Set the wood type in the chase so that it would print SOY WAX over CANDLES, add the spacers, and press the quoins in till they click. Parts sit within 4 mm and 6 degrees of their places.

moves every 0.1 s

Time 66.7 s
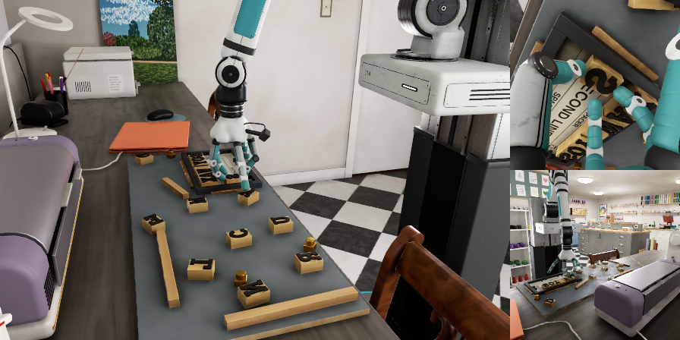C522 R487597488500600500400500500041t500472647i609465633m518525647r484522646l395466635e529442488

Rr499501500
Rt500499500m500501500
Rt500499500m501501500r499502500
Rt500497500m502503500r498503500
hold
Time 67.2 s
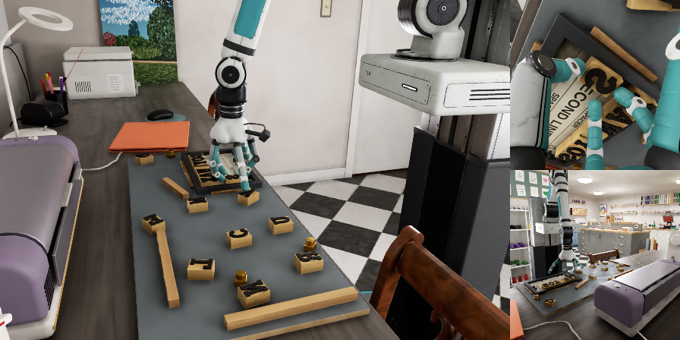C522 R487597488500600500400500500046t500469647i609465633m518526647r482524646l395466635e529442488

hold
R501493501m502502500
R500486499500501500500t500498500m503504500r499502500
R496485493500504500500i501499499m502502500l497499498
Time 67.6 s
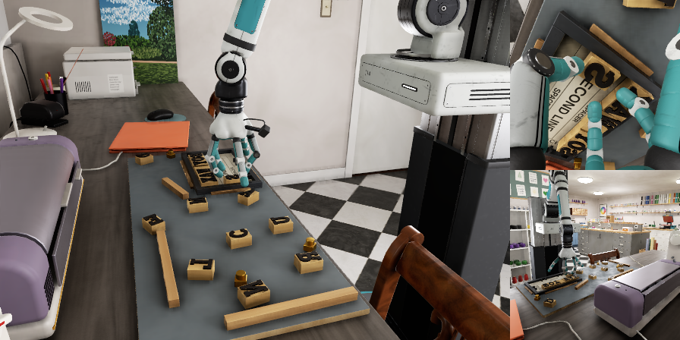C522 R487594487500600500400500501051t500467647i609465633m520529647r481526646l395466635e531440488

R491488484500508500500i503499498m500499500r499502500l495498496
R483489473500514500500i503499497l495498496
R477489464500519500500i503499497l495499496
R473491457500523500500l496499497
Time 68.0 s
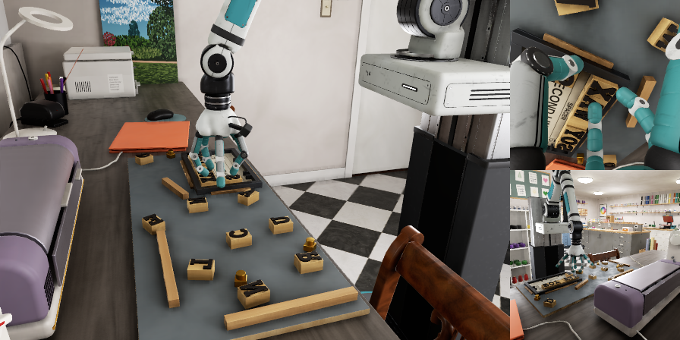C522 R478589474500600501403500524052t500466647i610464632m520528647r480527646l390464631e531439481

R471494454499525500500i503499497
R470498453499525500500
R470502453499525500500
R470505453499525500500i503499497
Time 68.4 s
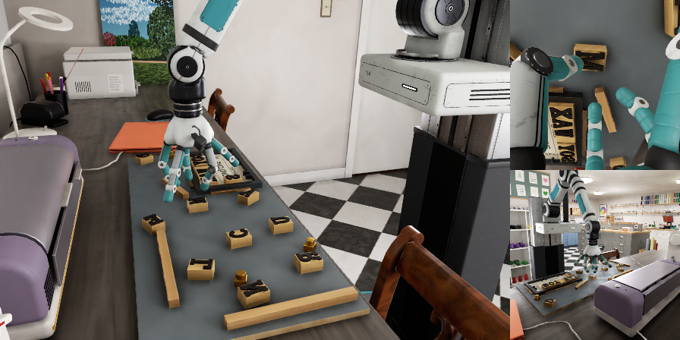C522 R465589454501600500419500558052t500466647i610464632m520527647r480527646l388463629e527446471

R471507454499525501500
R473508458500523501500i503499497
R477508464500519500500
R484506474499514500500
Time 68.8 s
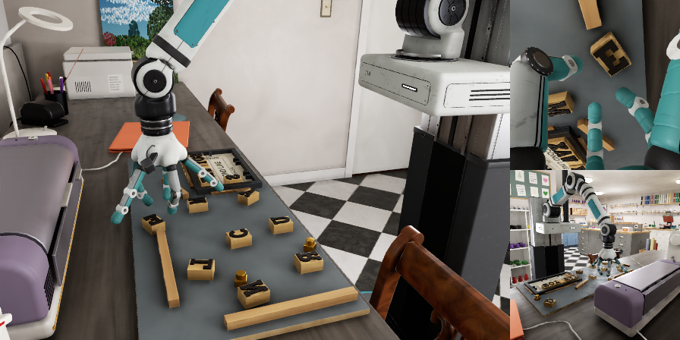C522 R453593436501600501441500581052t500466647i611464631m520527647r480527646l388463629e522458461

R490503484499509501500
R495500493499504501500
hold
hold
